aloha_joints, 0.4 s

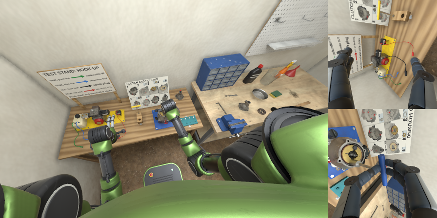R joints -16 1 110 -5 -98 21, 577 -128 1103, 80 -8 -59, 59 -6 80, 7, tips 0 -11 144, 12 13 147, -12 13 146. L joints 4 -18 136 0 -108 0, 446 248 1147, 76 5 -64, -64 -5 -77, 126, tips 0 75 145, 12 -74 147, -12 -74 147. Torso joints 842. Base. Head -12 58. Camera 97 -14 1834, 52 -11 -85, -21 -98 0
[0.073, -0.308, 2.375, 0.001, -1.893, -0.004, 1.00, 0.000, 0.075, 0.145, 0.012, -0.074, 0.147, -0.012, -0.074, 0.147, -0.288, 0.010, 1.912, -0.094, -1.703, 0.364, 0.06, 0.000, -0.011, 0.144, 0.012, 0.013, 0.147, -0.012, 0.013, 0.146, 0.842, 0.000, 0.000, 0.000, -0.208, 1.014]

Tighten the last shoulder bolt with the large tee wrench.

[0.073, -0.307, 2.374, 0.001, -1.894, -0.004, 1.00, 0.000, 0.075, 0.145, 0.012, -0.074, 0.147, -0.012, -0.074, 0.147, -0.440, 0.329, 1.494, -0.247, -1.820, 1.506, 0.00, 0.000, 0.012, 0.130, 0.012, -0.009, 0.135, -0.012, -0.009, 0.136, 0.842, 0.000, 0.000, 0.000, -0.208, 1.014]
